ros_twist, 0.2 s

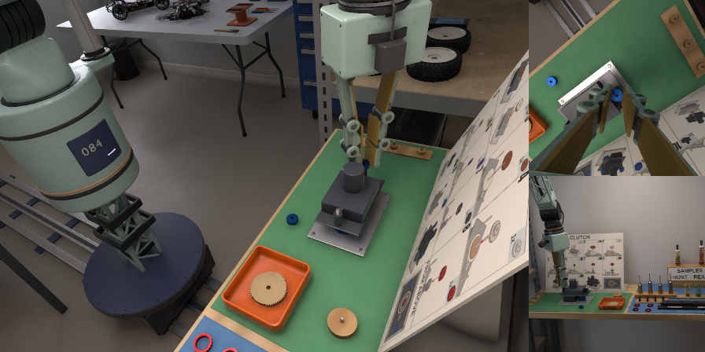R 854 91 99, 0 -4 -100, 70 71 -3, 19. Camera 998 -371 475, -48 60 -65, 84 51 -15

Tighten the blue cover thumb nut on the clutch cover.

twist: {linear: {x: -0.002, y: 0.000, z: 0.000}, angular: {x: 0.00, y: -0.05, z: -1.54}}
gripper: {position: 0.012}
